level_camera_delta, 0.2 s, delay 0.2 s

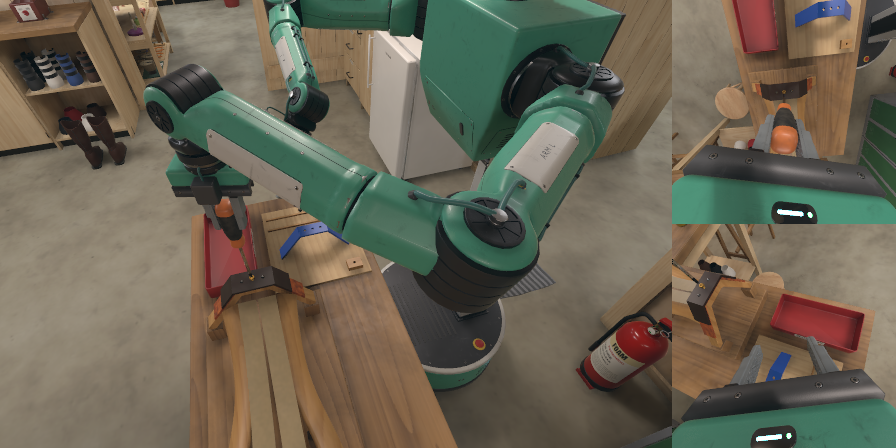R -170 559 653, -47 77 -44, -68 0 73, 66. L -187 422 408, 1 100 0, 100 -1 -2, 29. Base. Camera 798, -2 73 68, 100 3 0

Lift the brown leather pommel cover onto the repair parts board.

R500500500 L497500502501605500484 B500500500
